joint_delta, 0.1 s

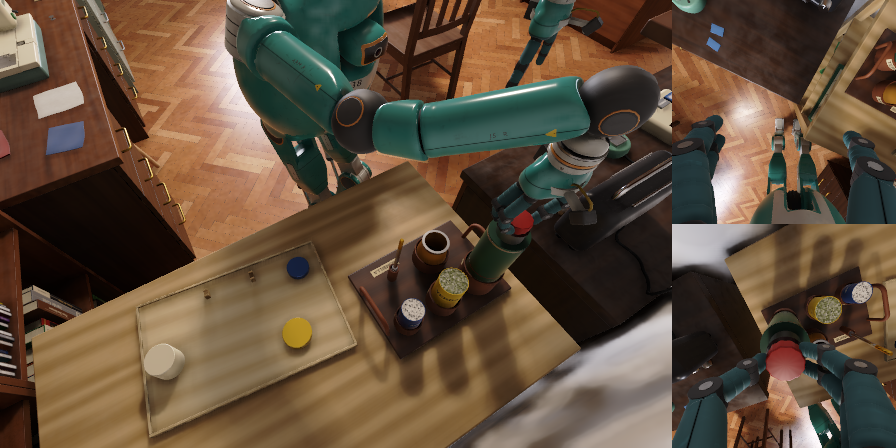R joints 94 39 -34 49 62 -114 156, 630 -239 257, 0 1 -100, -68 -73 -1, 32, tips 0 -25 145, 12 23 146, -12 25 146. L joints 110 48 -68 89 -78 100 -23, 490 81 292, 0 -1 -100, 0 -100 1, 126, tips 0 75 145, 12 -74 147, -12 -74 147. Torso joints 459. Base. Camera 588 -661 742, -35 41 -84, 79 61 -3

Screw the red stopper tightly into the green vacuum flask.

R497499507506493498550485t500522491i500483494m500481494 L500500500500500500500500 B500500500
